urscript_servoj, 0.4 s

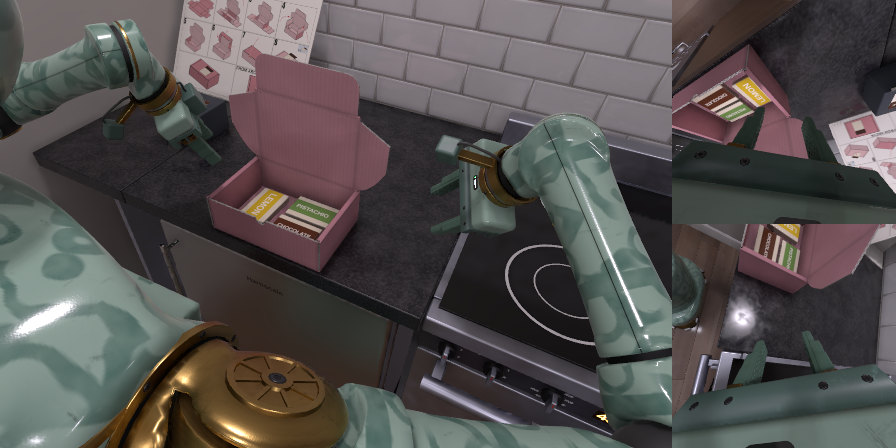R joints 62 64 -34 111 125 -97 131, 497 -267 153, 30 52 -80, 79 33 52, 50. L joints 82 41 -59 126 108 -124 74, 481 142 147, 46 -13 -88, 64 74 23, 53. Torso joints 304. Base. Camera 14 -317 548, 67 30 -68, 43 -90 3
servoj([1.0780, 1.1101, -0.6013, 1.9419, 2.1773, -1.6881, 2.2826]) # right
rq_move(139) # right
servoj([1.4392, 0.7148, -1.0377, 2.1979, 1.8913, -2.1638, 1.2907]) # left
rq_move(133) # left
set_torso([0.304])
set_base([0.000, 0.000, 0.0000])

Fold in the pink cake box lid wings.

servoj([0.9827, 1.1090, -0.5669, 1.8807, 2.2579, -1.3941, 2.5334]) # right
servoj([0.8544, 0.9445, -0.3753, 2.1026, 1.8770, -1.4992, 0.2612]) # left
rq_move(140) # left
set_base([0.000, 0.000, 0.0004])
